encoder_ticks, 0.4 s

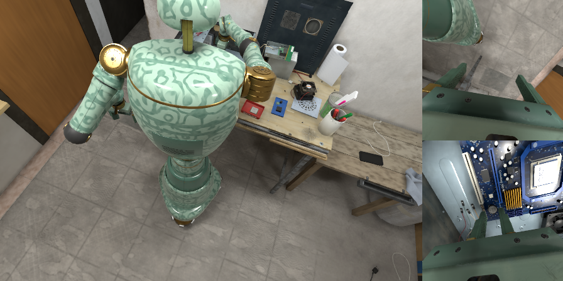R joints 73 0 -82 31 -134 93 105, 586 -92 952, 0 0 -100, -98 19 0, 27. L joints -48 26 13 126 56 -92 32, 116 370 835, -1 -1 -100, 1 100 -1, 110. Torso joints 450. Base. Camera -550 -116 1934, 49 0 -87, 14 -99 8
2884,2051,1115,2403,520,3102,3240,27,1504,2348,2197,3479,2682,1000,2416,110,450,0,0,2048

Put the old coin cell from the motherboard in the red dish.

2868,2013,1123,2319,530,3066,3204,27,1504,2349,2197,3479,2682,1000,2416,110,450,0,0,2048
